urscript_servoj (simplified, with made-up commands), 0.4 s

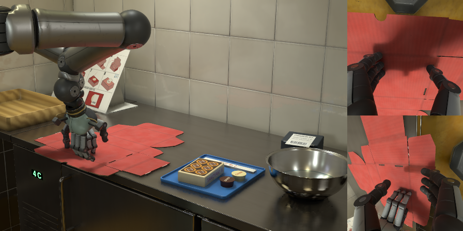R joints 90 26 -117 120 -65 -40 0, 485 -100 68, 45 2 -89, -89 0 -45, 68, tips 0 -42 145, 23 43 147, 0 44 146, -23 42 147. L joints 84 13 -110 83 -66 -3 69, 526 43 19, 1 -2 -100, 1 100 -2, 96, tips 0 58 145, 23 -57 146, 0 -55 146, -23 -54 147. Torso joints 821. Base. Camera -558 -1325 632, 73 63 -28, 65 -76 0
right: servoj([1.5676, 0.4496, -2.0450, 2.0863, -1.1357, -0.7026, 0.0075])
right: rq_move(117)
right: set_thumb([0.000, -0.042, 0.145])
right: set_index([0.023, 0.043, 0.147])
right: set_middle([0.000, 0.044, 0.146])
right: set_ring([-0.023, 0.042, 0.147])
left: servoj([1.4620, 0.2327, -1.9220, 1.4426, -1.1597, -0.0587, 1.2097])
left: rq_move(61)
left: set_thumb([0.000, 0.058, 0.145])
left: set_index([0.023, -0.057, 0.146])
left: set_middle([0.000, -0.055, 0.146])
left: set_ring([-0.023, -0.054, 0.147])
set_torso([0.821])
set_base([0.000, 0.000, 0.0000])

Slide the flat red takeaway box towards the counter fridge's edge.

right: servoj([1.5515, 0.3928, -2.0382, 2.1857, -1.2319, -0.7479, 0.1884])
right: rq_move(127)
right: set_thumb([0.000, -0.041, 0.145])
right: set_index([0.023, 0.040, 0.147])
right: set_middle([0.000, 0.040, 0.147])
right: set_ring([-0.023, 0.041, 0.147])
left: servoj([1.4505, 0.2043, -1.9410, 1.4108, -1.1706, -0.0615, 1.2062])
left: rq_move(92)
left: set_thumb([0.000, 0.057, 0.145])
left: set_index([0.023, -0.047, 0.147])
left: set_middle([0.000, -0.054, 0.147])
left: set_ring([-0.023, -0.058, 0.147])
